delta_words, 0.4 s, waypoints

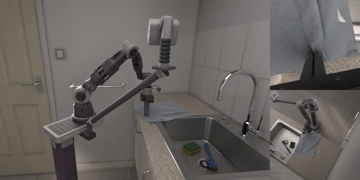R 85 433 950, 1 100 -2, 35 -2 -94, 2. Camera 1359, 0 27 96, 100 -2 0

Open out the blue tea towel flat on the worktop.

R right 7 up 22 near 7 tipleft 1 close 2
